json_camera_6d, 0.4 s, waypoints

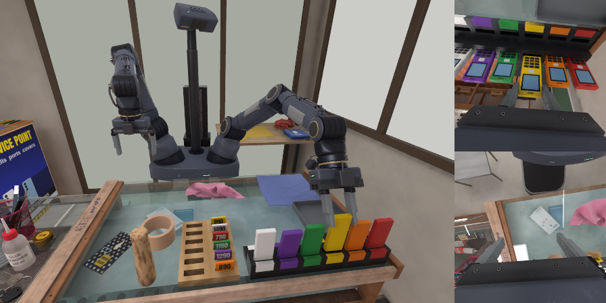R -325 -2 752, -2 92 40, 100 -1 8, 110. L 268 161 492, 6 98 -19, 99 -4 13, 45. Base. Camera 1405, 2 -92 -40
{"right": {"position": [-0.325, -0.002, 0.752], "rotation": [-0.078, -0.400, 0.913, 0.997, -0.014, 0.079], "gripper": 0.110}, "left": {"position": [0.268, 0.161, 0.492], "rotation": [-0.122, 0.201, 0.972, 0.991, -0.036, 0.132], "gripper": 0.045}, "base": [0.000, 0.000, 0.000]}

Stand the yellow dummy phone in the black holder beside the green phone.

{"right": {"position": [-0.325, -0.002, 0.752], "rotation": [-0.079, -0.399, 0.913, 0.997, -0.014, 0.080], "gripper": 0.110}, "left": {"position": [0.267, 0.166, 0.494], "rotation": [-0.117, 0.196, 0.974, 0.991, -0.038, 0.127], "gripper": 0.041}, "base": [0.000, 0.000, 0.000]}
